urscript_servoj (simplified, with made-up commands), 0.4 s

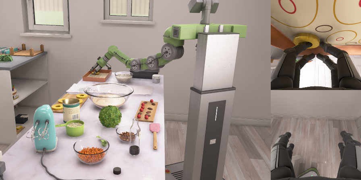R joints 25 -18 96 81 116 153 -155, 479 -381 1150, 64 -30 -71, -42 -91 0, 126, tips 18 -74 147, 18 74 147, -18 74 147, -18 -74 147. L joints 19 56 5 47 132 85 99, 759 532 942, 41 54 -73, -79 61 0, 17, tips 18 16 147, 18 -17 147, -18 -10 145, -18 10 145. Torso joints 627. Base. Camera -1472 1184 1519, 86 -40 -30, -42 -91 3
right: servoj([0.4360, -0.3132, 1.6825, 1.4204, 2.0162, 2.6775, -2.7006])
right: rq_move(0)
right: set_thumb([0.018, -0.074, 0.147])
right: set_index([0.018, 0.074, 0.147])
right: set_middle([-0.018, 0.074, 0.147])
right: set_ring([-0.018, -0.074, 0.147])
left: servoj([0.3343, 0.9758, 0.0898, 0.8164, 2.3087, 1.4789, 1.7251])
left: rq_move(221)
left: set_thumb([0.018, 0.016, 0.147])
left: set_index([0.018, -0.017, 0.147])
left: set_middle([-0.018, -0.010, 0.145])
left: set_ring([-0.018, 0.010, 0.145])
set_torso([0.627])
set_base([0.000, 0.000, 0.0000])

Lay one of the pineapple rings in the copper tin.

right: servoj([0.4362, -0.3131, 1.6819, 1.4212, 2.0166, 2.6773, -2.7004])
left: servoj([0.3323, 0.9824, 0.0843, 0.8078, 2.3023, 1.4767, 1.7386])
left: rq_move(215)
left: set_thumb([0.018, 0.018, 0.147])
left: set_index([0.018, -0.018, 0.147])
left: set_middle([-0.018, -0.012, 0.145])
left: set_ring([-0.018, 0.012, 0.145])
set_base([0.000, 0.000, 0.0001])
